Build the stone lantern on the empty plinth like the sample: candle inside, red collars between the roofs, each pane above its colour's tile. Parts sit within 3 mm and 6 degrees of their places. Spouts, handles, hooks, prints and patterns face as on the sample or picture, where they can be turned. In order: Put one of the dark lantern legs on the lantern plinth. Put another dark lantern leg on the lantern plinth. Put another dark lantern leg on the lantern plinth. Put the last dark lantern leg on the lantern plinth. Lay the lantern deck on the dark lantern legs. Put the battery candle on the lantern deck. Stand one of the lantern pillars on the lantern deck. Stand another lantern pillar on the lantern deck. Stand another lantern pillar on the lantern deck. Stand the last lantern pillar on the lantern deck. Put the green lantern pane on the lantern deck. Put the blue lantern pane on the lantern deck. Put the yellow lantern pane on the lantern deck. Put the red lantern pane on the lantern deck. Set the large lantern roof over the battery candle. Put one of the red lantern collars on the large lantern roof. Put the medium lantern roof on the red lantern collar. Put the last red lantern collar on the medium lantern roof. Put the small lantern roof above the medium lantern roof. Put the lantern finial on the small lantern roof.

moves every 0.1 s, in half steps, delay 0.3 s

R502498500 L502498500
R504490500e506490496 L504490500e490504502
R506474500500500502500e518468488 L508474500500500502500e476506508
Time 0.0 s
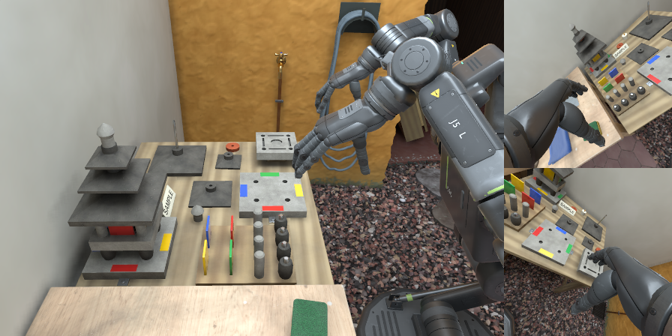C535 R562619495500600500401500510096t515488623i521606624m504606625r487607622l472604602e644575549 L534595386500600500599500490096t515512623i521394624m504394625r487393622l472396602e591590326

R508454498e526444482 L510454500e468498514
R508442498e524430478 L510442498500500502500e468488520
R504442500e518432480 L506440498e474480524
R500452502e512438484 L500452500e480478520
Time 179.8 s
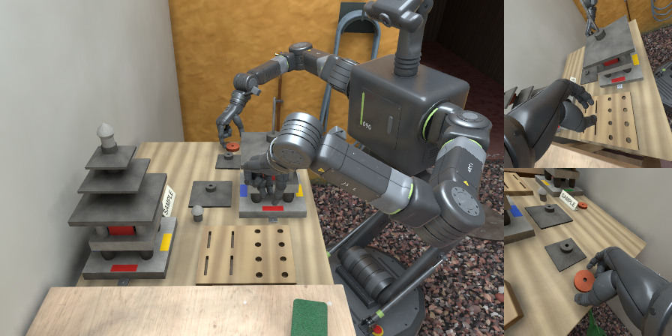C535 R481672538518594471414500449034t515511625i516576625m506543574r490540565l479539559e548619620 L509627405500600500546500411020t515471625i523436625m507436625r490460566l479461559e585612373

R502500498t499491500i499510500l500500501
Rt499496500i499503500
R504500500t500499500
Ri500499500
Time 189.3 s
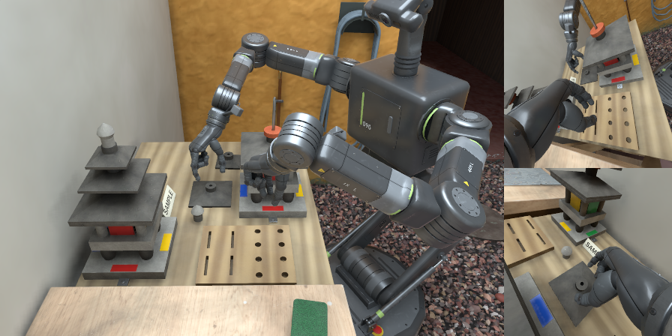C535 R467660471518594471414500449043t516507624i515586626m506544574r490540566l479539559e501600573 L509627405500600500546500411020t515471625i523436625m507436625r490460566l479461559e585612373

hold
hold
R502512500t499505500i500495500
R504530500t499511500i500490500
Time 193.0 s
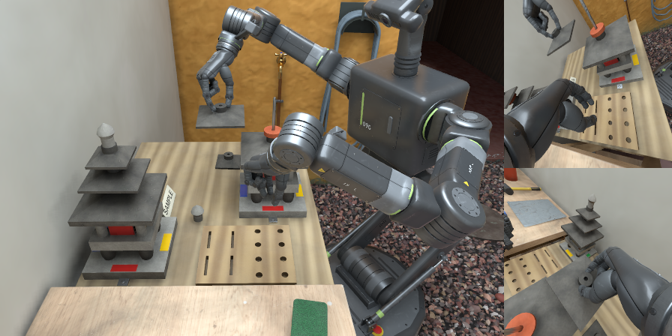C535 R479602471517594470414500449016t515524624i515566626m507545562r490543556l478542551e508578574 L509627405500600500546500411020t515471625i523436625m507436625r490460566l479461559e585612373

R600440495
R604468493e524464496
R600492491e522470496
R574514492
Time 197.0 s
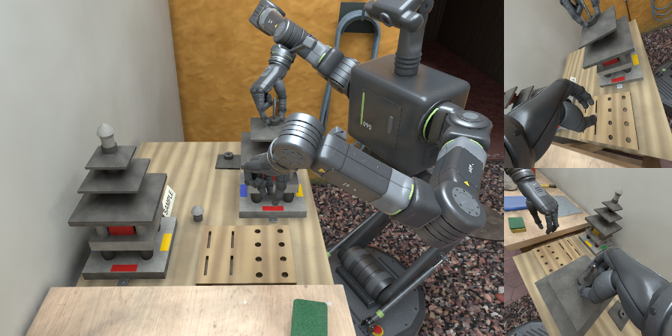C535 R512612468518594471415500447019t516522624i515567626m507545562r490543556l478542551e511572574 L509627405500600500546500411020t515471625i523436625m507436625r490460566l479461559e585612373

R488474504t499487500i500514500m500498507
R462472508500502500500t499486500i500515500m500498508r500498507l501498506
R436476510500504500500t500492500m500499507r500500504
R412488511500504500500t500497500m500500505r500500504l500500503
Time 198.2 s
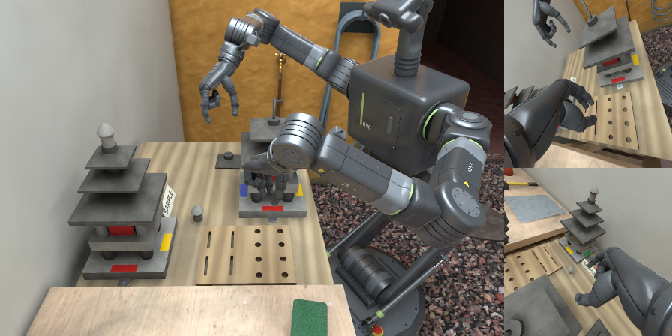C535 R476612471517594471413500451042t515508624i515586626m507543574r490541565l479539559e507579574 L509627405500600500546500411020t515471625i523436625m507436625r490460566l479461559e585612373

R414564494498506502500
R418570494
R420572492500504502500
R424576492500506502500
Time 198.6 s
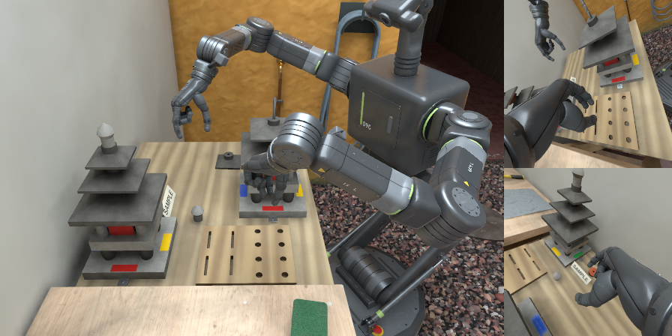C535 R456624470516594470411501454042t515508624i515586626m507544574r490540566l479539560e503585569 L509627405500600500546500411020t515471625i523436625m507436625r490460566l479461559e585612373

R426578490
R430582490498506502500
R434584490498506502500e482550444
R442582490500506500500e488548442
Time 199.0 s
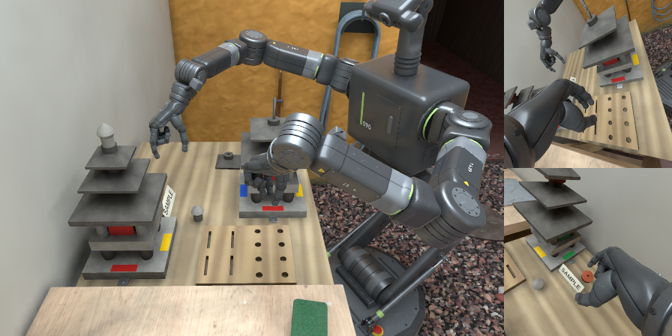C535 R440640468515594470410501457042t515508624i515586626m507544575r490540566l479539560e499593561 L509627405500600500546500411020t515471625i523436625m507436625r490460566l479461559e585612373

R450578490e492550442
R466562492
R480546496500502502500
R492524498
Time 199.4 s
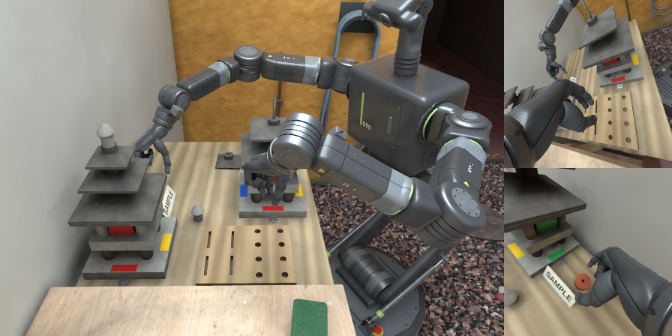C535 R426657466515594469409501460042t515508624i515586626m507544575r490540566l479539560e495603551 L509627405500600500546500411020t515471625i523436625m507436625r490460566l479461559e585612373

R500512500
hold
hold
hold
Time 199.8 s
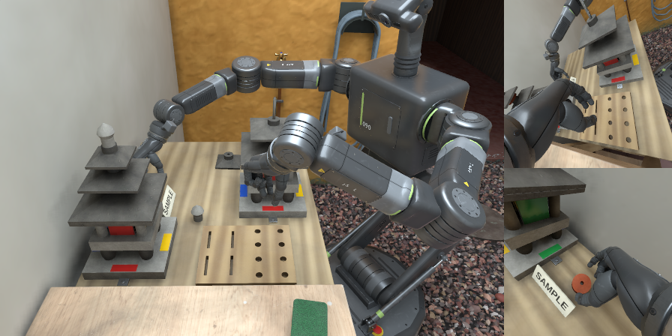C535 R422666465514594469408501460042t515508624i515586626m507544575r490540566l479539560e494610544 L509627405500600500546500411020t515471625i523436625m507436625r490460566l479461559e585612373

hold
hold
R504496500
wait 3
R502510500
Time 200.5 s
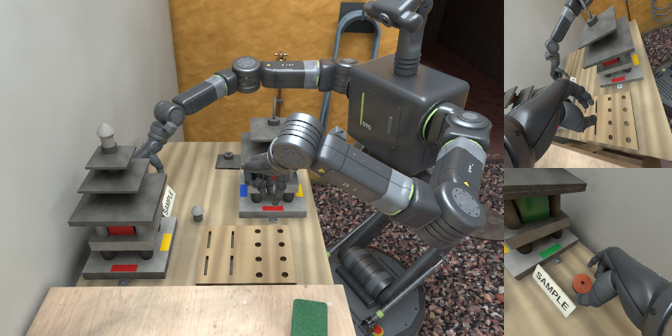C535 R422666465514594469408500460042t515508624i515586626m507544575r490540566l479539560e494610544 L509627405500600500546500411020t515471625i523436625m507436625r490460566l479461559e585612373

R504524500
R504534500
R504534500
R502524500
R502514500
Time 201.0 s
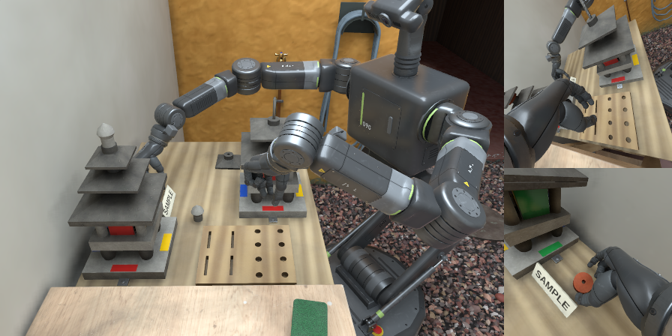C535 R422669465514594469408500460042t515508624i515586626m507544575r490540566l479539560e494612544 L509627405500600500546500411020t515471625i523436625m507436625r490460566l479461559e585612373

hold
R504498502
hold
hold
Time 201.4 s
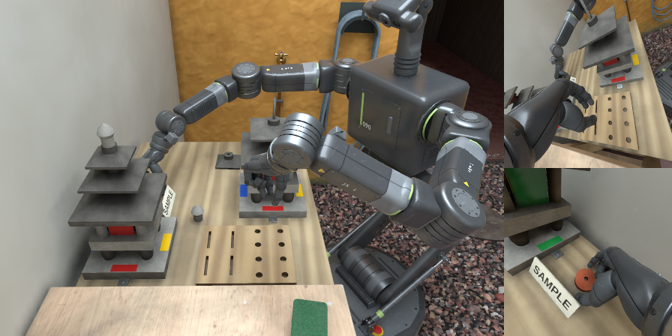C535 R422674465514594469408500460042t515508624i515586626m507544575r490540566l479539560e495615543 L509627405500600500546500411020t515471625i523436625m507436625r490460566l479461559e585612373

hold
R502500502t500505500i500497500
R502502502t500511500i500491500
Rt500511500i500490500
R502500502t500509500i500490500
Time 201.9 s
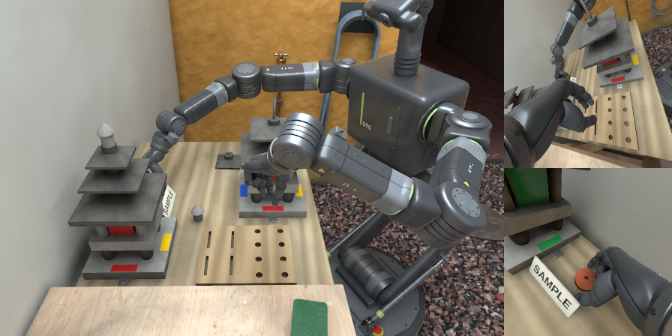C535 R422674465514594469408500460042t515508624i515586626m507544575r490540566l479539560e495615544 L509627405500600500546500411020t515471625i523436625m507436625r490460566l479461559e585612373

Rt500504499i501496499m500500499
Rt500509499i501491499m500500497r500500497l500500498
Rt500513498i501487498
Rm500500497r500500497l501500497
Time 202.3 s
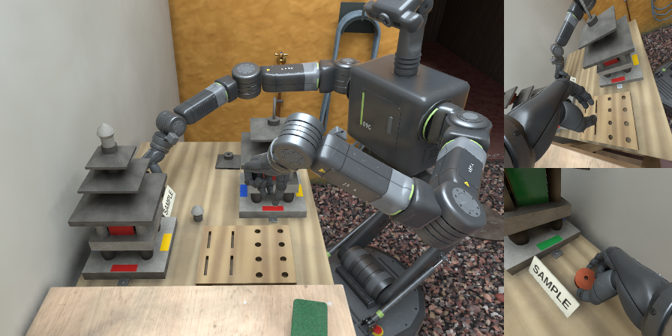C535 R422674465513594469408500460029t515517625i515578626m507544574r490540566l479539560e495615543 L509627405500600500546500411020t515471625i523436625m507436625r490460566l479461559e585612373

Rt500516497i501485497m500500497r500500497l501501497
Rm500500497r500500497
R502494502m500500497r500500497l500500498
R504486502m500500497r500500497l500500498
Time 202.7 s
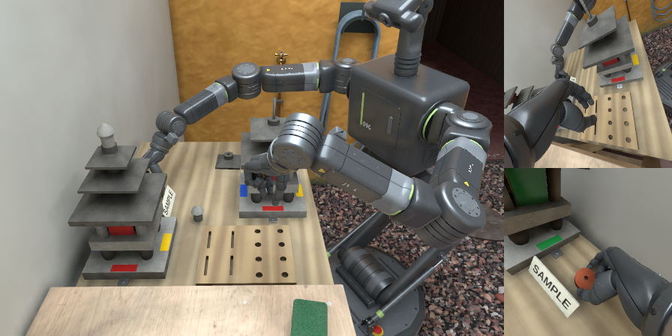C535 R422675465514594469408500461028t515518624i515577625m507544571r490540563l479539557e495615543 L509627405500600500546500411020t515471625i523436625m507436625r490460566l479461559e585612373

R508466502
R514442500i502485498m500500497r500501497l500501498e502464516
R528416502e502446528
R542398504m500500497l500501498e506438540
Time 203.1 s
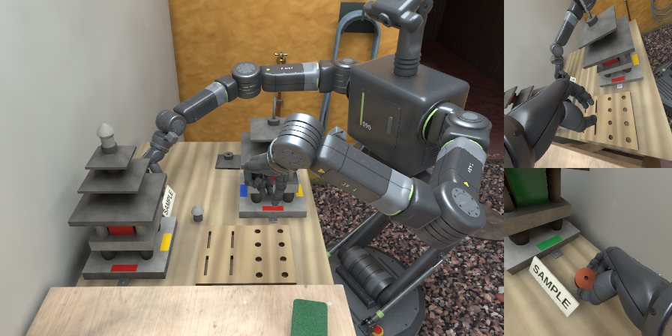C535 R423673465514594469408501460027t515518624i515577625m507544567r490540559l479540554e495615544 L509627405500600500546500411020t515471625i523436625m507436625r490460566l479461559e585612373

R554392504e510436544
R558392504m500501498r499501499l500501499e512436538
R564392504e516438538
R566394504e518444536
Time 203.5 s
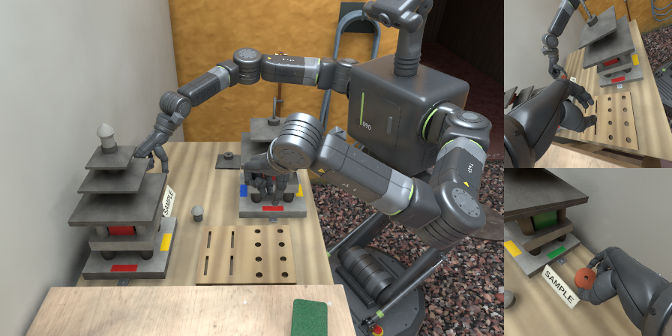C535 R428657466513594469408500461027t515519624i515577625m507544564r491541557l479541552e495605550 L509627405500600500546500411020t515471625i523436625m507436625r490460566l479461559e585612373

R572396504t501515497r500502499e520446532
R574400504e520452528
R578402504e522452526
R580404502e522456522
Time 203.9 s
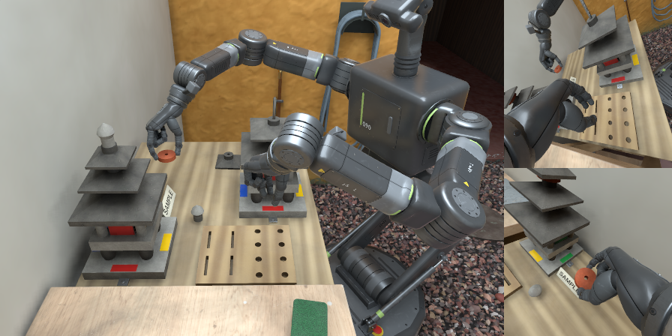C535 R441636467513594469408500461028t515519624i515577625m507545563r490542556l478541551e498592559 L509627405500600500546500411020t515471625i523436625m507436625r490460566l479461559e585612373

R584408504e524456522
R588412505e524458518
R592414503e526456516
R592422503e526458512
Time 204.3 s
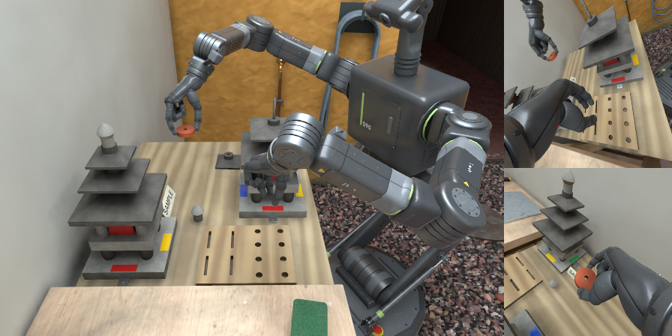C535 R456617467513594469408500461028t515519624i515577625m507545563r490543556l478542551e503582565 L509627405500600500546500411020t515471625i523436625m507436625r490460566l479461559e585612373

R598426503e526460512
R602432503e526462510
R606440503e528462508
R612448503498500498500e528464506
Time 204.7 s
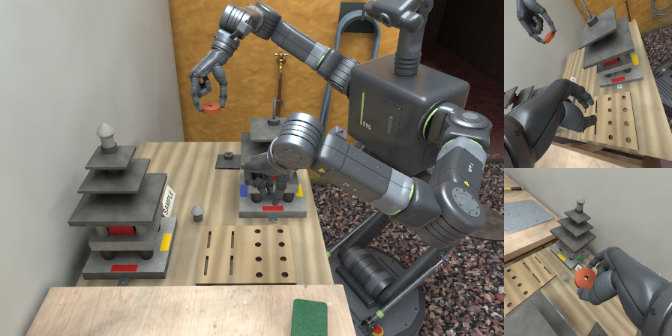C535 R474601468513594469408500461028t515519624i515577625m507545563r490543556l478542551e508573568 L509627405500600500546500411020t515471625i523436625m507436625r490460566l479461559e585612373

R616466503e528466506
R610482501
R590504501
R564516500
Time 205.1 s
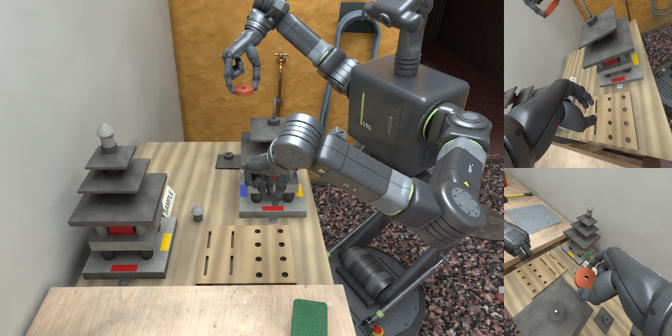C535 R496589468513594468408500461028t515519624i515577625m507545563r490543556l478542551e514566570 L509627405500600500546500411020t515471625i523436625m507436625r490460566l479461559e585612373

R532520500
R512512500
R502506502
Rt502515498
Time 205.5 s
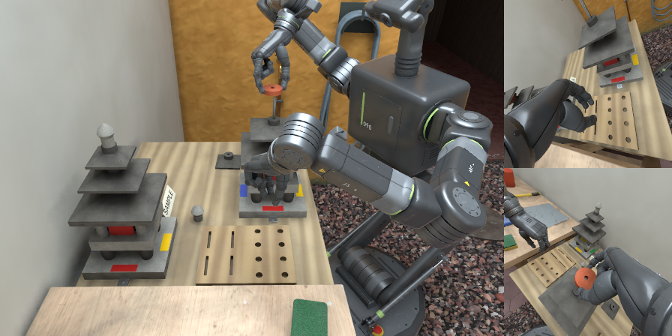C535 R512591468513594468408500461028t515519624i515577625m507545563r490543556l478542551e517561571 L509627405500600500546500411020t515471625i523436625m507436625r490460566l479461559e585612373

hold
hold
hold
hold
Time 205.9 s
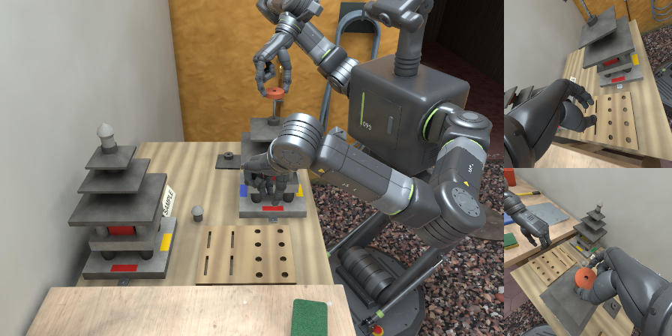C535 R513592468514594468408500461028t516519624i515577625m507545563r490543556l478542551e517562571 L509627405500600500546500411020t515471625i523436625m507436625r490460566l479461559e585612373

R500500502
hold
hold
hold
R504506502
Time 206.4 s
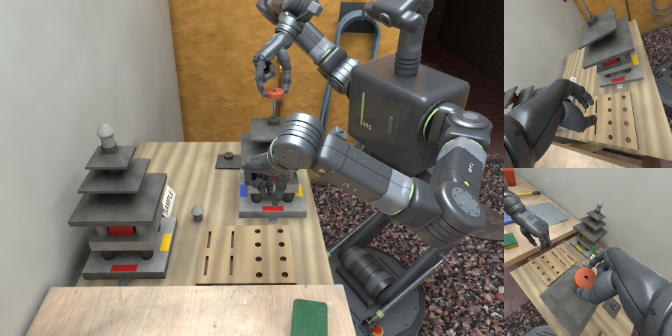C535 R512592468514594468408500461028t516519625i515577625m507545563r490543556l478542551e517562571 L509627405500600500546500411020t515471625i523436625m507436625r490460566l479461559e585612373

R506514504
R504522504
R502528502502500500500
R502540500e496506500
R504552500e494508500
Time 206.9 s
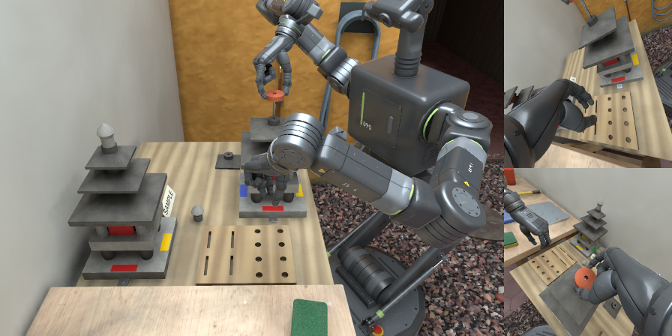C535 R513595469514594468408500461028t516519625i515577625m507545563r490543556l478542551e517562571 L509627405500600500546500411020t515471625i523436625m507436625r490460566l479461559e585612373

R502552502
R502540502
R502528502
R502514500
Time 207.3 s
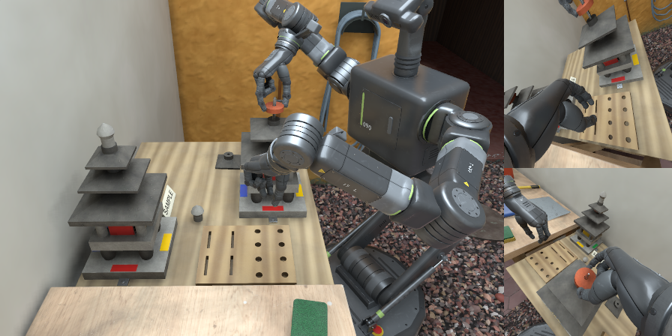C535 R513604468514594469408501461028t516519625i515577625m507545563r490543556l478542551e516564572 L509627405500600500546500411020t515471625i523436625m507436625r490460566l479461559e585612373

R502504500
hold
hold
R502498502t500508499i501492499
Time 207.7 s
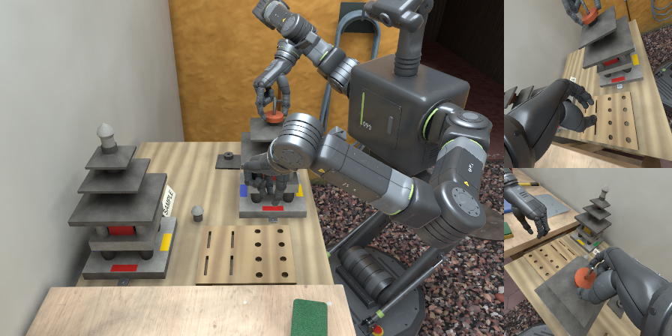C535 R513609468514594469408500461028t516519625i515577625m507545563r490543556l478542551e514566572 L509627405500600500546500411020t515471625i523436625m507436625r490460566l479461559e585612373

Rt499500500i500499500
Rt500499500i500501500
R502496502t500498500i500502500
R502492502t500498500i500502500
R500486502500500502500t500498500i500503500
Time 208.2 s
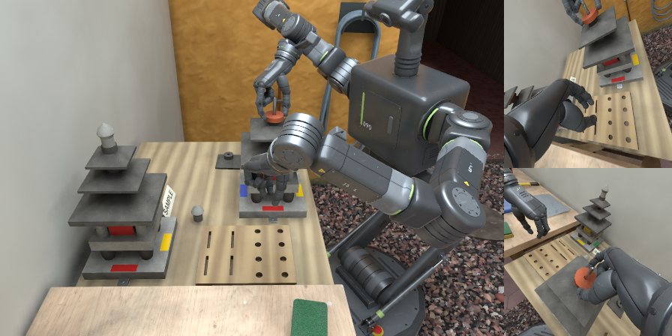C535 R513609469514594469408501461029t516517625i515578625m507545563r490543556l478542551e514566572 L509627405500600500546500411020t515471625i523436625m507436625r490460566l479461559e585612373

R496476510t500491500i500508500m500499504r500498504l500499501
R488470522t499492500i500506500m500499506r500499503l501498505
R472476546i500503500r500498507l500499504
R456488570500502500500m500500506r500500504l500499503e512538566
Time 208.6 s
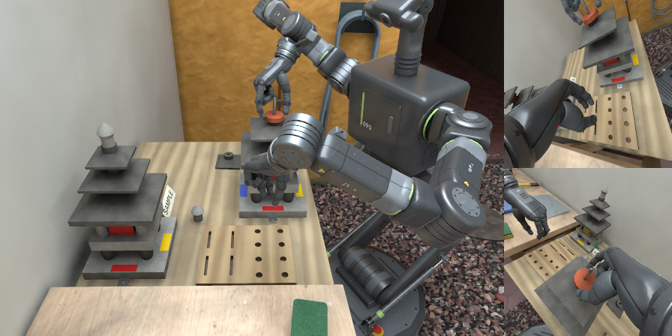C535 R513607469513594469408500461033t516515625i515581625m507545563r490543556l478542551e514566572 L509627405500600500546500411020t515471625i523436625m507436625r490460566l479461559e585612373

R444510586m500500505r500500504l500500502e514556580
R439530590500502500500m500500505r500500502e516568582
R442552586r500500502l500500502e516576576
R446566580500502500500r500500502
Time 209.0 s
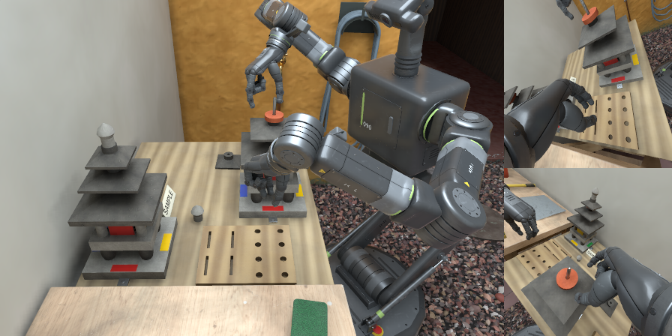C535 R506604479513594469408500462042t515508625i515586626m507544570r490541562l478540556e516570580 L509627405500600500546500411020t515471625i523436625m507436625r490460566l479461559e585612373

R452576570r500500502l500500502
R454586566502504500500r500499501
R458590558r500499501l501500501
R462594554500502502500
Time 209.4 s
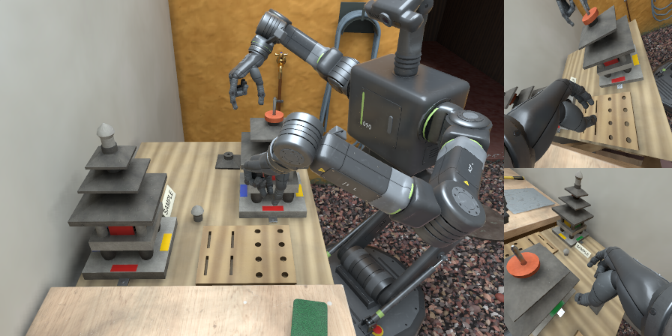C535 R494615496513594468407500462043t515507625i515586626m507544574r490541565l478540558e519584596 L509627405500600500546500411020t515471625i523436625m507436625r490460566l479461559e585612373

R466598548500502502500l501499501
R470600544
R472602538
R476602532500504500500
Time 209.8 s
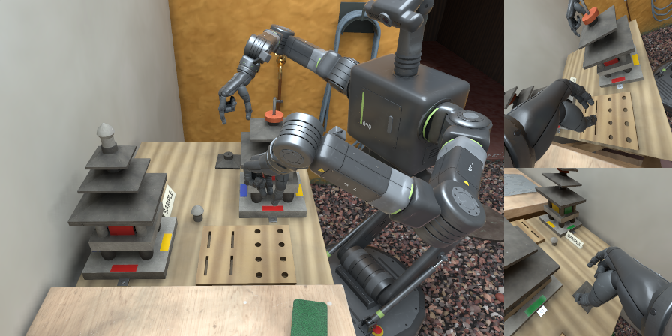C535 R485634507512594468407500464043t515507625i515586626m507544574r490540566l479540559e525599606 L509627405500600500546500411020t515471625i523436625m507436625r490460566l479461559e585612373

R484582522
R492562514
R496538506
R500520500
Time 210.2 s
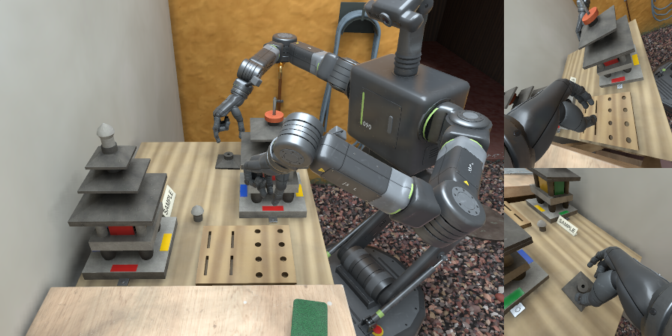C535 R479655515512594468406500465043t515507625i515586626m507544574r490540566l479539560e530607611 L509627405500600500546500411020t515471625i523436625m507436625r490460566l479461559e585612373

hold
hold
hold
hold
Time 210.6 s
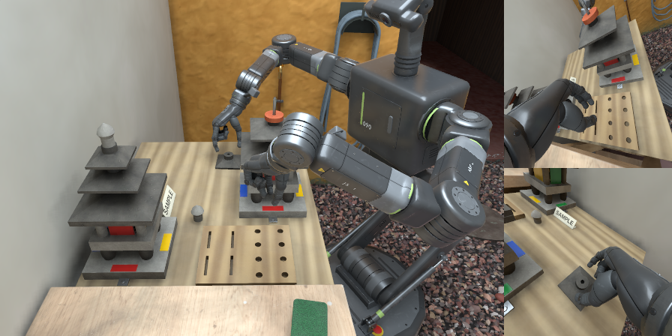C535 R478662516512594468406500466043t515507625i515586626m507544574r490540566l479539560e530609611 L509627405500600500546500411020t515471625i523436625m507436625r490460566l479461559e585612373

hold
R502496498
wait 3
R504514498t500504500i500495500
R506532498t500509500i500489500
R506540498t500510500i500489500
R502532498t500510500i500488500
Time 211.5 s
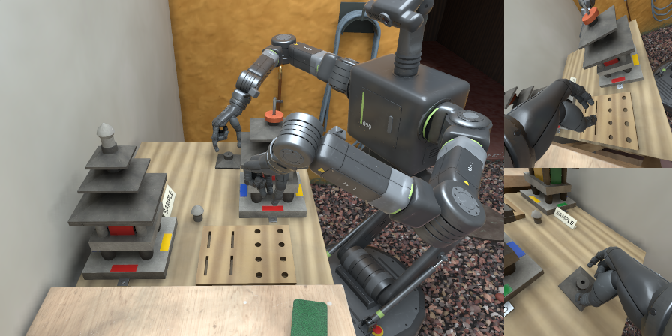C535 R478662516512594468406500466042t515507625i515586626m507544574r490540566l479539560e530609611 L509627405500600500546500411020t515471625i523436625m507436625r490460566l479461559e585612373

R502518498t500509500i500488500
R502506500t500509500i500494500
Rt500510500i500494500
Rt500504499i500493499
